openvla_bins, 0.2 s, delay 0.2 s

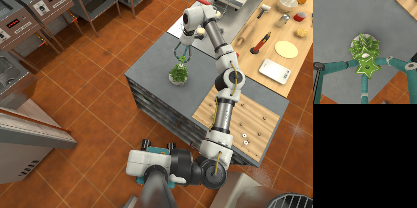R 175 -310 950, 1 38 93, -49 81 -33, 36, tips 0 -22 198, 25 16 199, -20 11 199. Base. Camera 1024, 0 -36 -93

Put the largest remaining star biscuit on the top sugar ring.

128 129 133 129 128 128 31 128 128 128 128 127 129 128 128 128 128 128 128
